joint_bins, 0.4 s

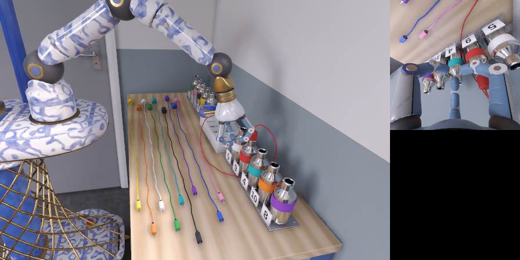R joints 14 47 -15 77 13 39 -57, 639 -265 154, 27 -16 -95, 88 44 17, 22, tips 0 -20 131, 16 9 131, -15 9 131. Torso joints 556. Base. Camera 316 -892 559, 25 85 -47, 97 -25 6

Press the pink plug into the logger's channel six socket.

117 138 117 133 86 130 92 51 128 128 128 128 128 128 128 128 128 128 128 128 128
